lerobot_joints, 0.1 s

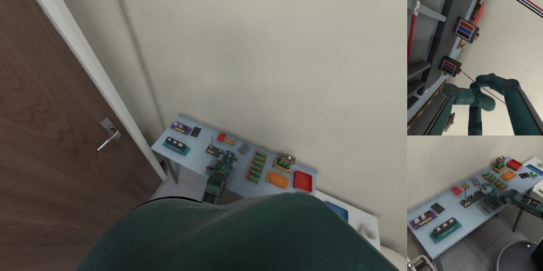R joints 54 -8 91 -8 -40 14, 326 -396 73, 45 -89 -10, 2 -10 99, 9, tips 0 22 118, 9 5 150, -6 3 150. Torso joints 720. Base. Head -35 55. Camera 89 -42 824, 47 -33 -82, -57 -82 0
{"j1.pos": 53.9, "j2.pos": -7.7, "j3.pos": 91.1, "j4.pos": -8.4, "j5.pos": -39.7, "j6.pos": 14.5, "grip.pos": 6, "thumb_x.pos": 0.0, "thumb_y.pos": 22.1, "thumb_z.pos": 117.8, "index_x.pos": 8.7, "index_y.pos": 5.0, "index_z.pos": 150.4, "middle_x.pos": -5.8, "middle_y.pos": 3.4, "middle_z.pos": 150.5, "t1.pos": 720.1, "forward.pos": 0.0, "left.pos": 0.0, "turn_left.pos": 0.0, "pan.pos": -34.9, "tilt.pos": 55.0}

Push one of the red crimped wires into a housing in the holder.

{"j1.pos": 54.0, "j2.pos": -7.7, "j3.pos": 91.1, "j4.pos": -8.4, "j5.pos": -39.7, "j6.pos": 14.4, "grip.pos": 0, "thumb_x.pos": 0.0, "thumb_y.pos": 22.0, "thumb_z.pos": 117.9, "index_x.pos": 6.2, "index_y.pos": 3.7, "index_z.pos": 149.4, "middle_x.pos": -2.8, "middle_y.pos": 1.4, "middle_z.pos": 149.5, "t1.pos": 720.1, "forward.pos": 0.0, "left.pos": 0.0, "turn_left.pos": 0.0, "pan.pos": -34.9, "tilt.pos": 55.0}
